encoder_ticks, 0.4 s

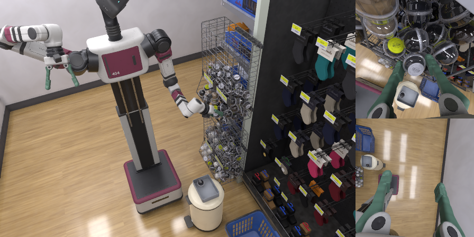R joints 45 127 134 -57 88 53, 252 -280 1382, 41 -16 -90, -15 -98 10, 100. L joints -12 8 91 -37 -86 -41, 240 454 904, -11 70 -71, 71 55 43, 48. Torso joints 930. Camera 1276 -99 1990, -70 21 -69, 36 93 -9
2557,3493,3567,1403,3046,2653,100,1910,2134,3082,1627,1064,1585,48,930

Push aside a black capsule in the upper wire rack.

2556,3494,3567,1403,3045,2652,100,1908,2136,3082,1629,1065,1586,63,930
